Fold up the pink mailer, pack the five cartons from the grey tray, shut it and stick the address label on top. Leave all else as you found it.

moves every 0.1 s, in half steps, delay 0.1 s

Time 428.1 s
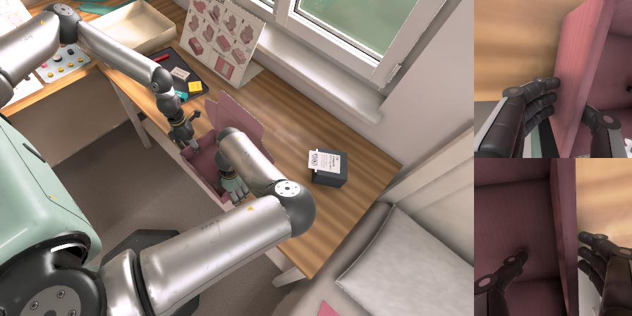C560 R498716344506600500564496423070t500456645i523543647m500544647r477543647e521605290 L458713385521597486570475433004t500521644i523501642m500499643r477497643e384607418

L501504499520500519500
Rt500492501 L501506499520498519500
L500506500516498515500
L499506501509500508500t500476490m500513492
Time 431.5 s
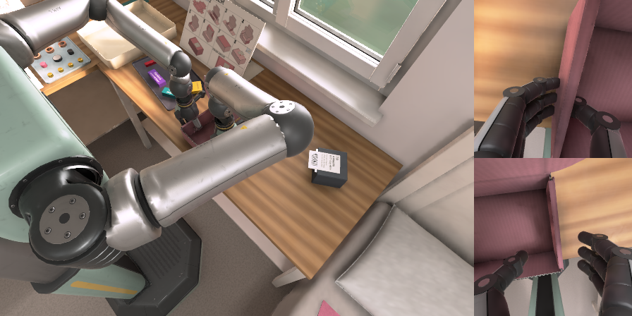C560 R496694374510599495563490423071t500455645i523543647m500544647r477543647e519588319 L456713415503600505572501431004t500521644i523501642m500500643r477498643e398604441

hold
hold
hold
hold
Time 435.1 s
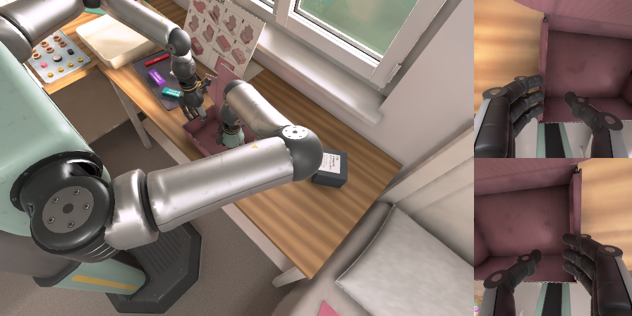C560 R495699379493599510566512426028t500476645i523521646m500521646r477522646e524594311 L463698412508599492569489428028t500525645i523477646m500479645r477480645e396598445

R522426471497544506500m500501500r500501500 L474430522493456502500m500495500r500495500
R526450458495558509500i500499500m500499500r500499500 L461448532490442504500m500502499r500503498
R532466455495562511500i500499500 L460466536490438504500m500504499r500505498
R536470460495564511500e510490443 L461472540489436506500e448490514
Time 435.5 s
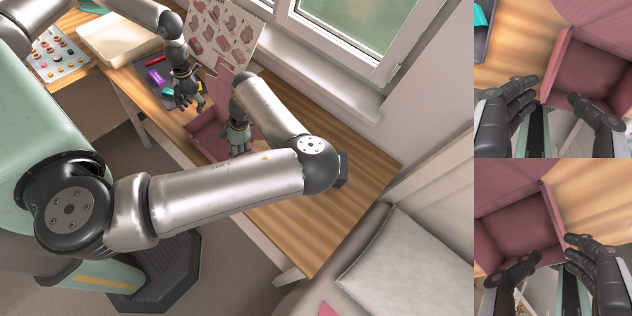C560 R500686373491599510540513409030t500476645i523524647m500524646r477524646e527589300 L458687417509599490587487453043t500529645i523472646m500469647r477468648e386594449

R536472460495564511500 L463472539490436507500
R536472460493562510500 L461472538490438507500r500501500e452474509
R534472455493564510500 L460470539489436506500e448472508
R533470457495562509500 L460470539489436506500
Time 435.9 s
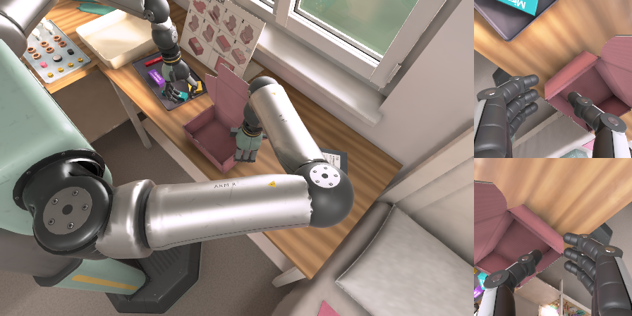C560 R507681365488599511498511401029t500476645i523523647m500523646r477523646e529587287 L451681424510599488599489494041t500530645i523472646m500471647r477471647e374591452

R533472457496564510500 L458472538490436507500
R534474458495562511500 L461474538490438507500e451486502
R535472461493560510500 L464472538490440504500e452476498
R529474464495554509500 L467474532492448506500
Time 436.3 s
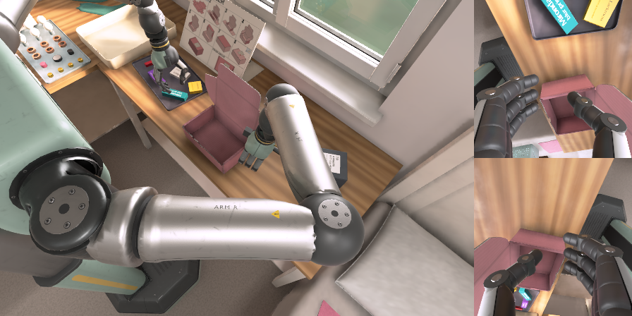C560 R515675356487598514451506413029t500476645i523523647m500523646r477523646e529587274 L442675433512598486591495542041t500530645i523472646m500471647r477472647e362587452

R516484477497534506500 L479482519494468503500
L492496506499488501500
hold
L500500500
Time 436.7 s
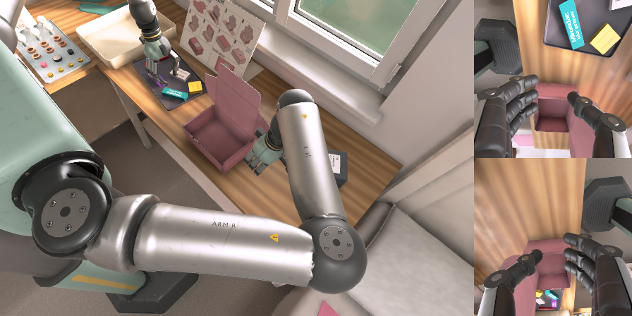C560 R520671350486598516426500433029t500476645i523523647m500523646r477523646e528587267 L437671438514598485573500568041t500530645i523472646m500471647r477472647e355586452

hold
hold
R497496497 L496496496
hold
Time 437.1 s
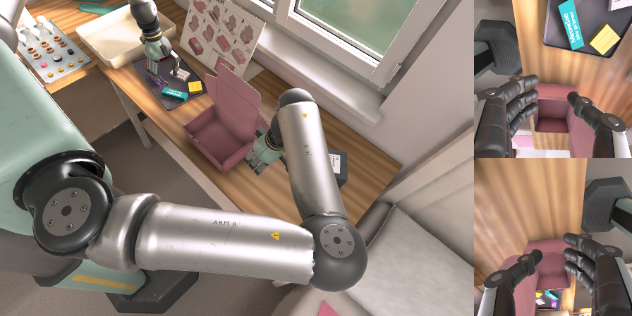C560 R520671350486598515426500432029t500476645i523523647m500523646r477523646e528587268 L437671439514598485573500568041t500530645i523472646m500471647r477472647e355585452

hold
hold
R541510509496488490500t500496500i500503500m500503500r500503500e502478538
R585522518491478483500t500493500i500507500m500507500r500507500e504470565
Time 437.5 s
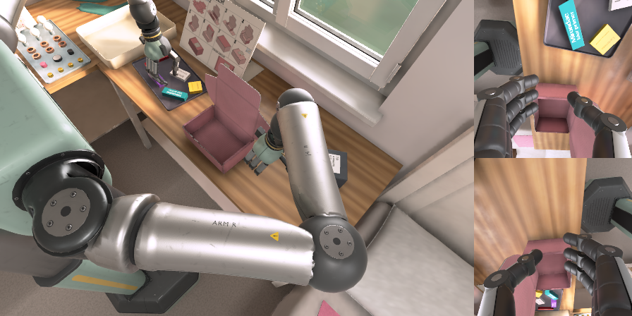C560 R520671350486598515427500432029t500476645i523523647m500523646r477523646e528587268 L437671438514598485574500568041t500530645i523472646m500471647r477472647e355585452

R604526525488474480500t500490500i500510500m500510500r500510500
R604528522488474480500t500488500i500511500m500511500r500511500 L499500501
R601526519490474479500t500488500i500512500m500512500r500512500
R599526518491474478500t500487500i500512500m500512500r500512500
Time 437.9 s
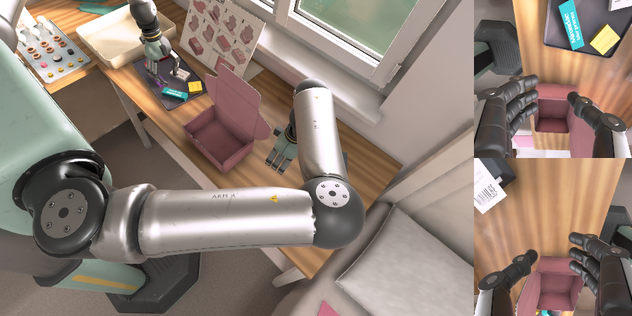C560 R541676355496600506440503420047t500467645i523532647m500532646r477532646e529583282 L437671439514598485574500568041t500530645i523472646m500471647r477472647e355585452

R604526519488474478500t500487500i500512500m500512500r500512500
R602526520488474478500t500487500i500512500m500512500r500512500
R601526522490474479500t500487500i500512500m500512500r500512500
R601528519490474479500t500488500i500511499m500512500r500512500
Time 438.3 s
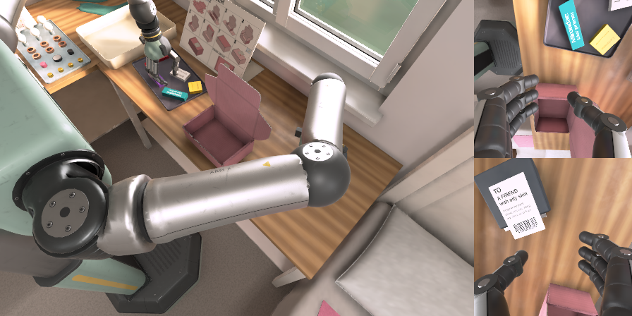C560 R563682359511599499457503410075t500453645i523546647m500546647r477546647e527584298 L437671438514598485574500568041t500530645i523472646m500471647r477472647e355585452

R594526518491476480500t500487500i500511499m500511500r500511500
R581522517493480482500t500487500i500511500m500511500r500511500
R565518513494484483500t500486500i500512500m500511500r500511500
R550514509495486487500t500489500i500510500m500510500r500510500
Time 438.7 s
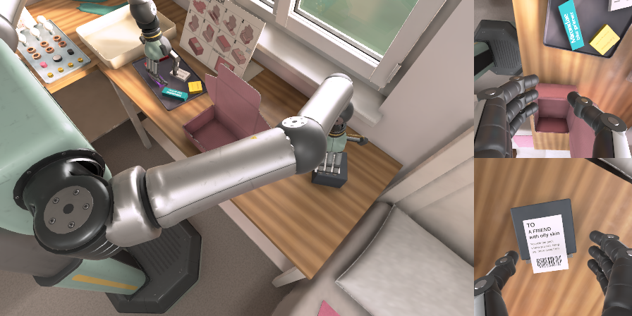C560 R584688364524597494474501404104t500439646i523560647m500560647r477560647e523590313 L437671439514598485574500568041t500530645i523472646m500471647r477472647e355585452

R527508504497492492500t500492500i500508500m500510500r500508500
Rt500494500i500506500r500506500
Rt500496499
hold
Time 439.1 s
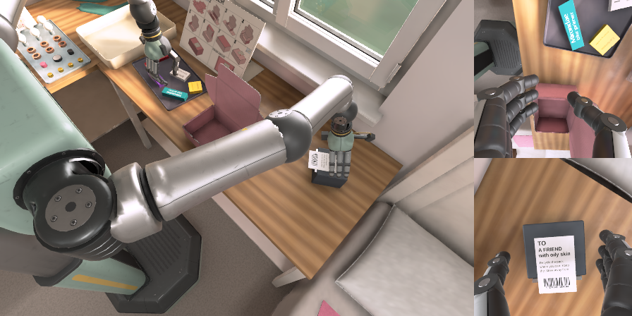C560 R591690365530595494480500402126t500427646i523573647m500574647r477572647e520595320 L437671439514598485574500568041t500530645i523472646m500471647r477472647e355585452

hold
hold
R497534494t500499500
R497568494
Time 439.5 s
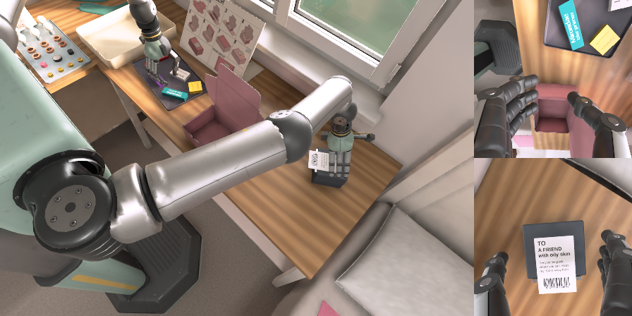C560 R592690365531595494480500402126t500425645i523574647m500574647r477574647e520595320 L437671439514598485574500568041t500530645i523472646m500471647r477472647e355585452

R497574494
R497556497
R496542496
R496532496
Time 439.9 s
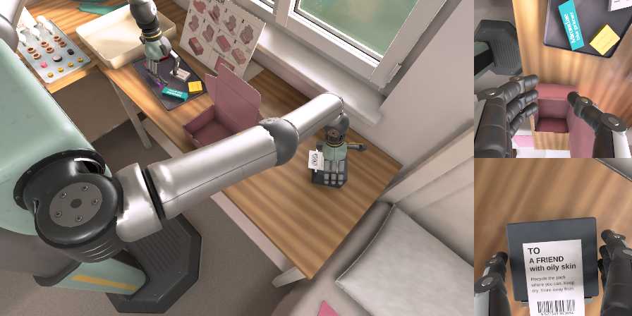C560 R592705365530595493480500402126t500424645i523574647m500574647r477574647e517606324 L437671439514598485574500568041t500530645i523472646m500471647r477472647e355585452

R497516497
hold
Rt500502501
Rm500498500r500496502
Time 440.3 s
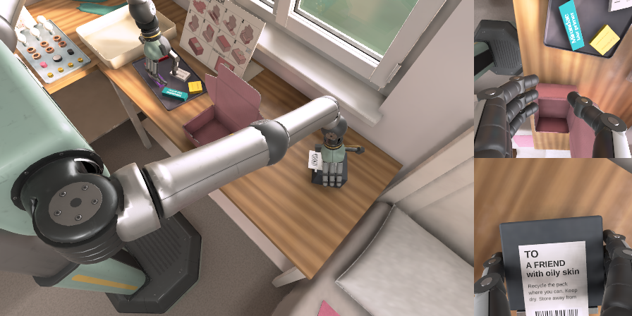C560 R592707365531595494480500402126t500423644i523574647m500575646r477577645e514611327 L437671439514598485574500568041t500530645i523472646m500471647r477472647e355585452

R496504496i500498500
R494496494i500495500r500496502
R494488494t500502501m500500501
Ri500496500
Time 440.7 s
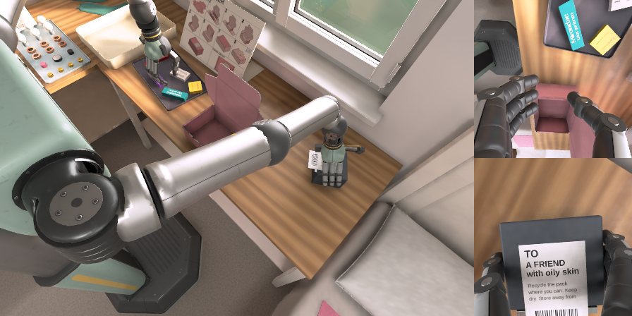C560 R592707365530595493480500402126t500422644i523571647m500574646r477577645e514610326 L437671439514598485574500568041t500530645i523472646m500471647r477472647e355585452

Ri500496500
R496494496i500496500m500499500r500498501
Ri500496500
Rt500508503i500498501m500496501r500495502
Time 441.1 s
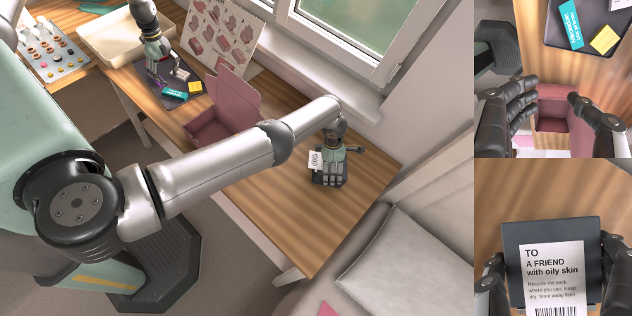C560 R592706365531595494480500402126t500423644i523566647m500574647r477576646e515609325 L437671439514598485574500568041t500530645i523472646m500471647r477472647e355585452

Rt500515505i500495502m500493502r500491503
Rt500521506i500491503m500490503r500488504
R496496493500498500500i500489503r500488504
R496496490500494500500i500487502m500492502
R498498484500490500500t500515504r500489503
R500498477500484500500
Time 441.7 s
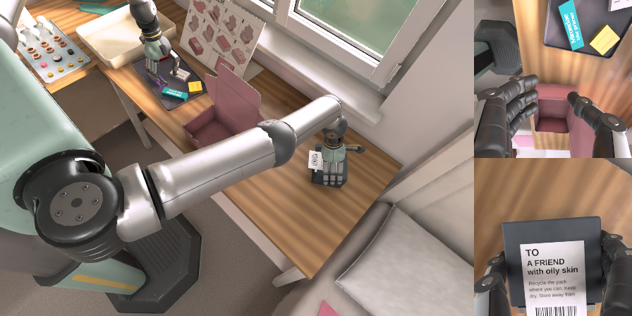C560 R592706365531595494481500402123t500429646i523566647m500570648r477572647e516607324 L437671439514598485574500568041t500530645i523472646m500471647r477472647e355585452

R501498467500474500500t500517505m500496502r500492503
R503498459500468500500m500497501r500496502
R506498450500464500500e531484430
R512500445500464500500e525496427
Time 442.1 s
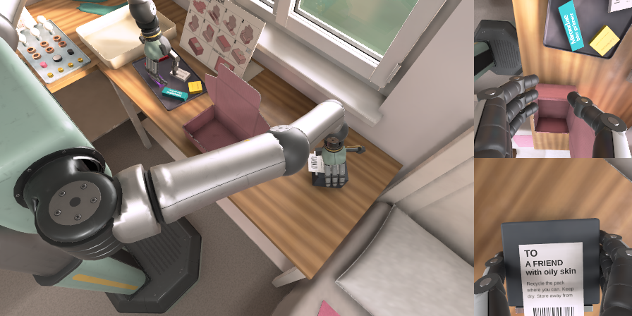C560 R591706363531595499496500400123t500426645i523565647m500567649r477568648e522602315 L436671439514598485573500568041t500530645i523472646m500471647r477472647e354585452

R512502442500466500500t500520506i500492502m500496501r500494501
R513502443500470500500r500495501
R512502453500476500500
R510504457500482500500
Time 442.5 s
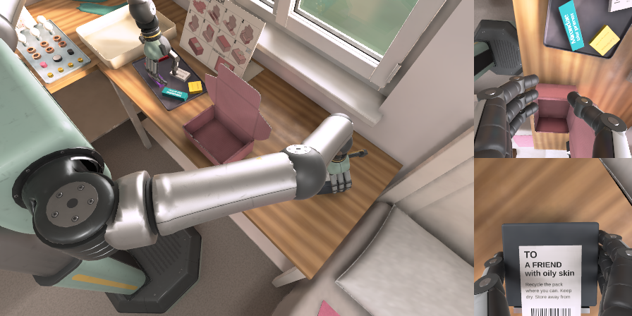C560 R592705356530595506520500402122t500425645i523565647m500565649r477565649e526600303 L437671439514598485574500568041t500530645i523472646m500471647r477472647e355585452

R506504467
R506504470500496500500
hold
hold
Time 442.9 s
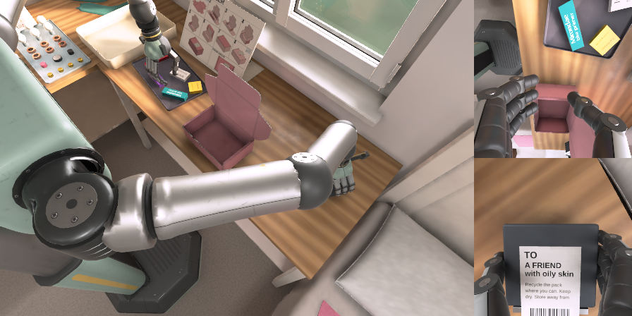C560 R592705354530595509528501404121t500425645i523565647m500564649r477564649e527599298 L437671439514598485574500568041t500530645i523472646m500471647r477472647e355585452

R500500497500500500500
hold
R500500494t500518505i500490502m500496501r500496501
Ri500488502m500494502r500494502
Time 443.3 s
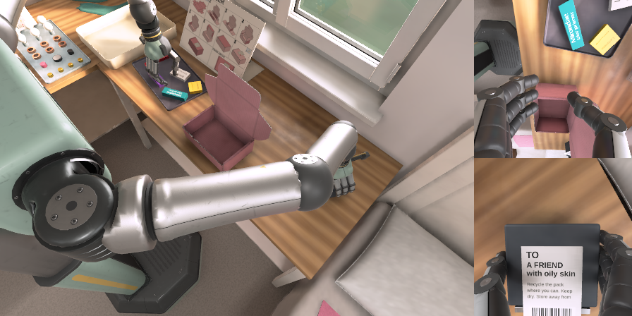C560 R592705354530595510528501404121t500428646i523566647m500566649r477566649e527599298 L437671438514598485574500568041t500530645i523472646m500471647r477472647e355585452

R499498499500500500500 B500500500
Rt500516505
hold
hold
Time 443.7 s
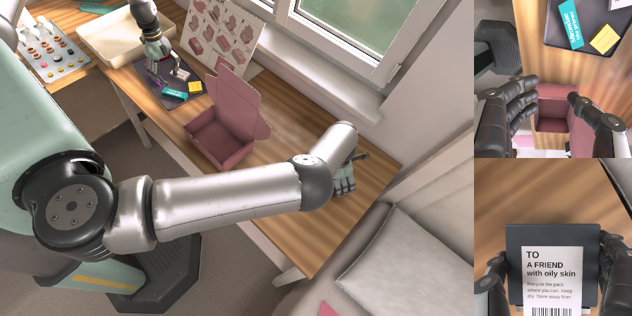C560 R592705354530595510528501404120t500429646i523567647m500567649r477566649e527599298 L437671438514598485574500568041t500530645i523472646m500471647r477472647e355585452

R499498499
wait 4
Rt500508503i500493502m500496501r500496501
Rt500501500i500499500m500499500r500499500
Rt500499500i500501500m500501500r500501500
hold
Rt500500501i500501501
Rr500499501
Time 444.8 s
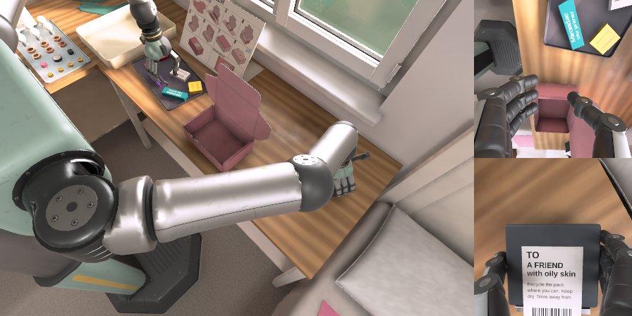C560 R592705354530595510528501404126t500425645i523569647m500569648r477569648e527599298 L437671438514598485574500568041t500530645i523472646m500471647r477472647e355585452

Rt500501501i500501500
Rm500499501r500498501
Rt500502501r500497501
Rm500498501
Rt500503501
R500478494497500500500m500497501r500496501
R504436484
R495404479499504501500r500498501
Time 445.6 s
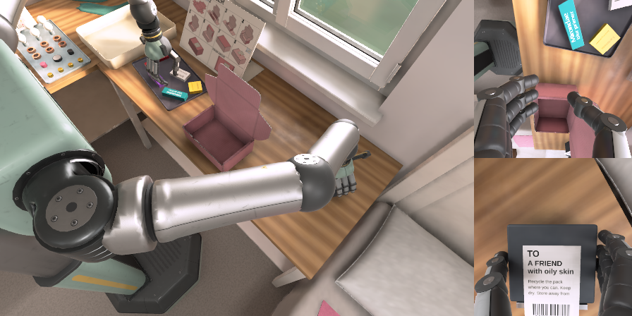C560 R593702354530595509528500404124t500426646i523570647m500568649r477567649e528597298 L437671438514598485574500568041t500530645i523472646m500471647r477472647e355585452

R470400482502514507500t500499500i500503500m500503499r500503499
R438418490503526514500t500498499i500504500m500505498r500506498
R409446493503540520500m500505498r500506498
R392472494505548524500m500504498r500505498
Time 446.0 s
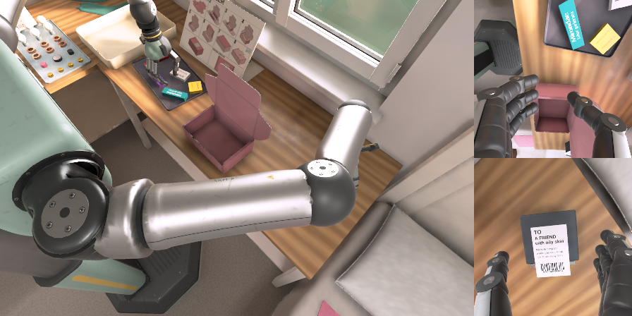C560 R586684351526596508518503402126t500426646i523573647m500569649r477569649e529585289 L437671438514598485574500568041t500530645i523472646m500471647r477472647e355585452

R387480494505550527500
R387480491505550527500m500502499
R385478490505550527500
R384478488505550527500t500499500r500501500e499500469
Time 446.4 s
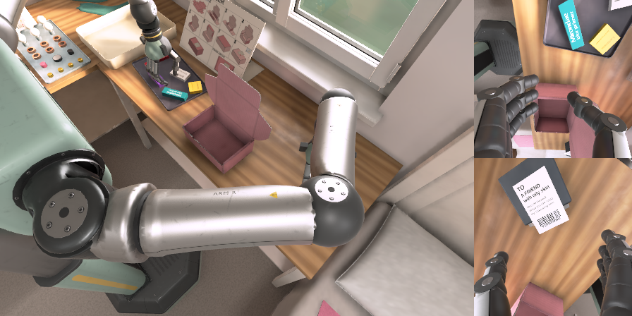C560 R563679349511599505481507402126t500425645i523574647m500573647r477573647e529583281 L437671438514598485574500568041t500530645i523472646m500471647r477472647e355585452

R384480491505550527500e498488468
R388480492506548525500e496490466
R398482491505544524500e496498466
R411484492505538521500
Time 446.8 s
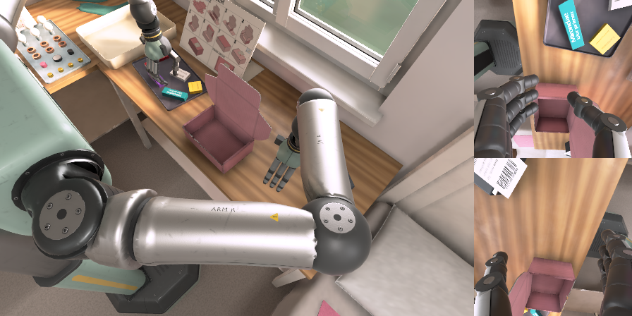C560 R539674348495599509446505416126t500424645i523574647m500574647r477574647e529582272 L437671438514598485574500568041t500530645i523472646m500471647r477472647e355585452

R428486494505530518500
R449492495503522514500
R474496498
hold
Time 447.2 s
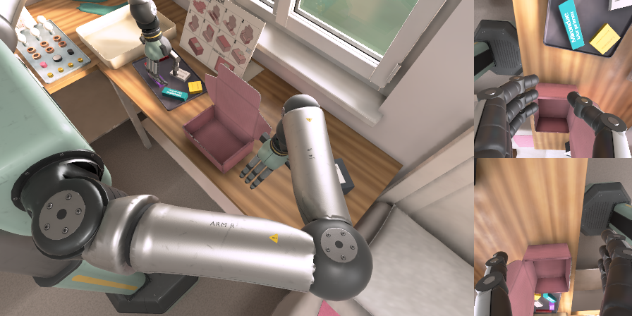C560 R523672346485598515427499431126t500424645i523574647m500574647r477574647e528583265 L437671438514598485574500568041t500530645i523472646m500471647r477472647e355585452

hold
R499500499
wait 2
R500500497
hold
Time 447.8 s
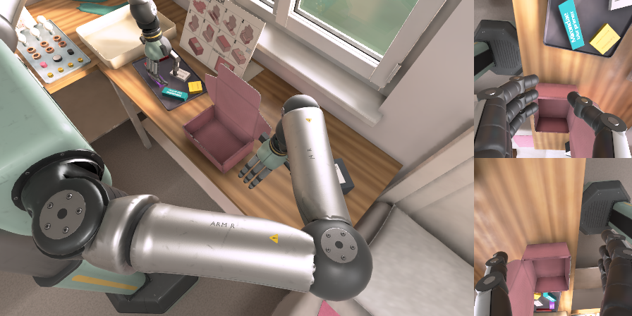C560 R522672346485598515427499431126t500424645i523574647m500574647r477574647e528583265 L437671438514598485574500568041t500530645i523472646m500471647r477472647e355585452

hold
hold
L497516547503492503500t500503500i500497501m500497500r500497500
L494534596506484508500t500507500i500494501m500494500r500494500
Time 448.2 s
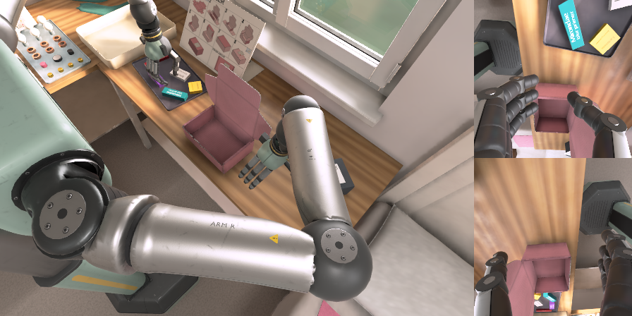C560 R523672346485598515427499431126t500424645i523574647m500574647r477574647e528584265 L437671439514598485573500568041t500530645i523472646m500471647r477472647e355585452

L493544618509482511500t500510500i500491500m500491500r500490500
L494544613510484510500t500511500i500490500m500490500r500489500
L494544613510482510500
L495540609510482510500
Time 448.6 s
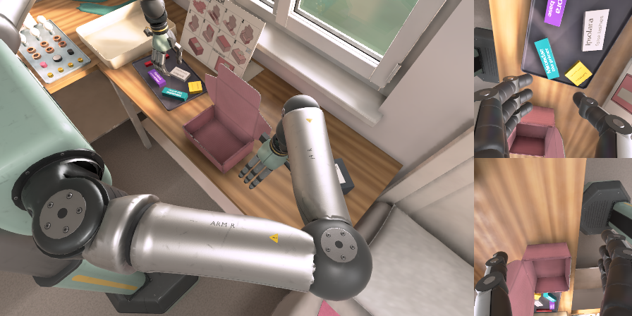C560 R523672346485598514427499431126t500424645i523574647m500574647r477574647e528584265 L436680461509599491565501576057t500538645i523463647m500463647r477463647e361588452

L496536602510484510500
L496534593509486508500
L497528578507488507500
L498520559507492504500
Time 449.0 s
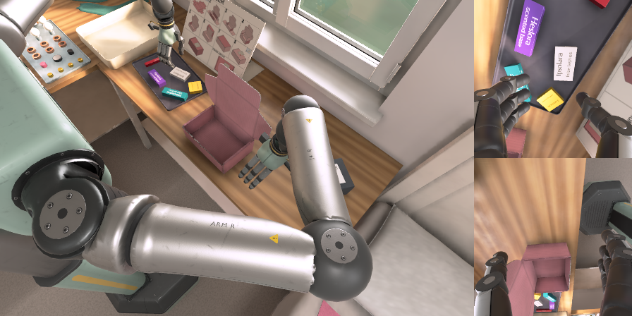C560 R523672346485598515427499431126t500424645i523574647m500574647r477574647e528583265 L435689486501600497554501584066t500542645i523460647m500459647r477459647e373591452

L499510533506496503500
hold
hold
hold
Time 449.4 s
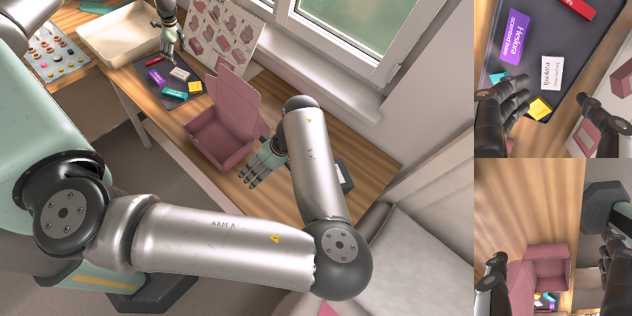C560 R523672346485598515427499431126t500424645i523574647m500574647r477574647e528583265 L435691492500600500552500586066t500542645i523460647m500459647r477459647e380594450

hold
hold
L500500497
L500500497
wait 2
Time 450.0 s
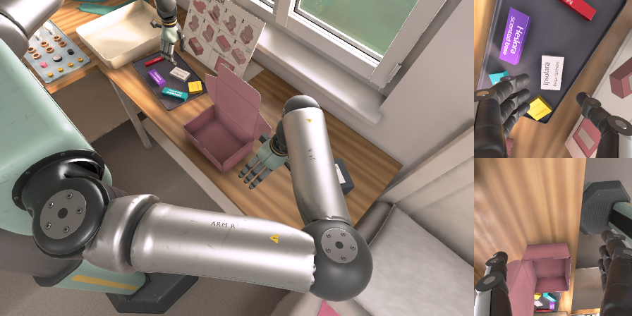C560 R523672346485598515427499431126t500424645i523574647m500574647r477574647e528584265 L436692492500600500552500586066t500542645i523460647m500459647r477459647e380594450

L497538497t500501500i500498500m500499500r500499500
L498578496
L497588494
L498574496
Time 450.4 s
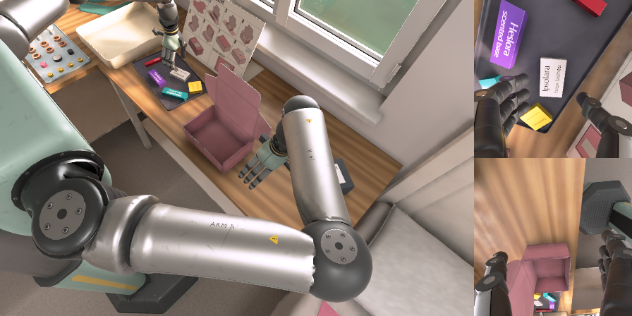C560 R522672346485598515427499431126t500424645i523574647m500574647r477574647e528584265 L436700492500600500552500586066t500543645i523458647m500459647r477458647e382599450

L497558497
L497546497
L497536497
L497526497
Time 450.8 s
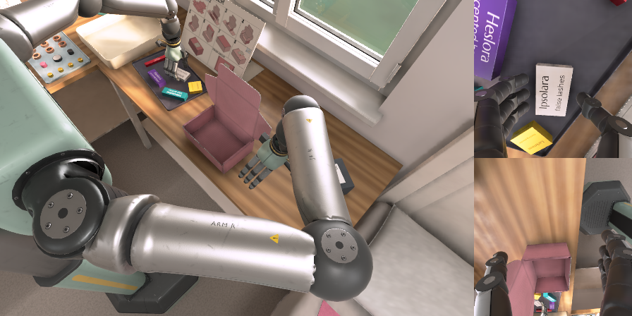C560 R523672346485598515427499431126t500424645i523574647m500574647r477574647e528583265 L436714492500600500552500586067t500543645i523458647m500459647r477458647e386607448

L499514499
hold
hold
Lm500499500
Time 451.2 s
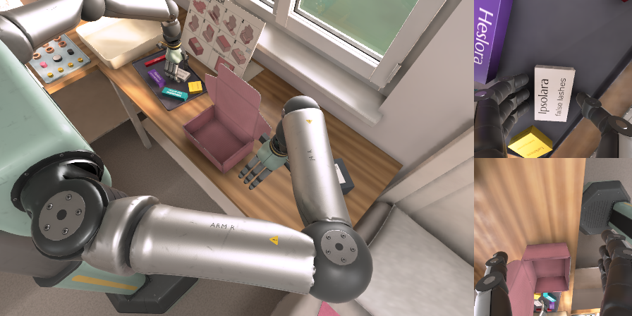C560 R522672346485598515427499431126t500424645i523574647m500574647r477574647e528583265 L436717492500600500552501586067t500543645i523458647m500458647r477458647e388609446

L497506497t500498500i500502500m500502500r500502500
L497502497t500495500i500505500m500505500r500505500
L497498497
Lt500495500i500505500m500505500r500505500
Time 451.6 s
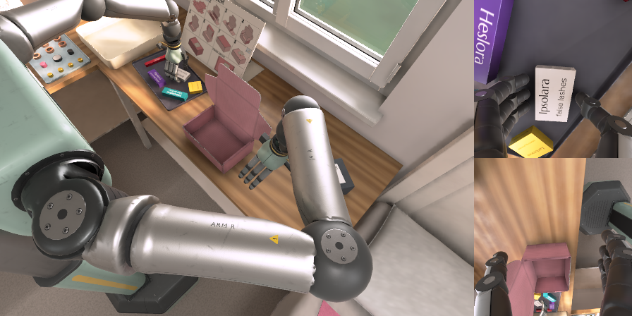C560 R523672346485598515428499431126t500424645i523574647m500574647r477574647e528584265 L435717492499600499552501585064t500541645i523459647m500460647r477459646e388609446

Lt500495500i500505500m500505500r500505500
L499498499t500495500i500505500m500505500r500505500
Lt500495500i500505500m500505500r500505500
Lt500495500i500505500m500505500r500505500
